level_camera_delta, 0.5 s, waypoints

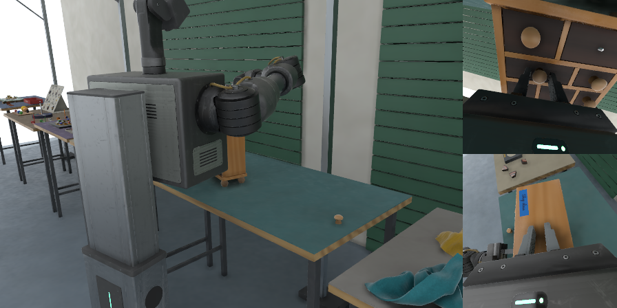R -63 316 1636, -42 63 65, 84 0 54, 20. L -111 436 1563, 88 0 48, -47 -7 88, 35. Base. Camera 574, -1 27 96, 100 3 0

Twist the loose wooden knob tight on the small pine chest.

R500508501498500499500 L500501501393500442500
